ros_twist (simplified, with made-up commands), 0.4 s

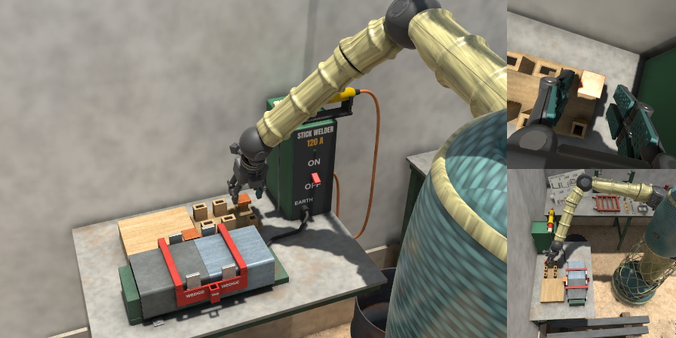R 895 -387 84, 37 -19 -91, -44 -90 1, 58. Base. Camera -63 582 1049, 58 -61 -55, -73 -69 -1

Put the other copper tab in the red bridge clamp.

twist: {linear: {x: 0.001, y: 0.001, z: -0.076}, angular: {x: 0.00, y: 0.00, z: 0.00}}
gripper: {position: 0.058}
cmd_vel: {linear: {x: 0.000, y: 0.000}, angular: {z: 0.000}}
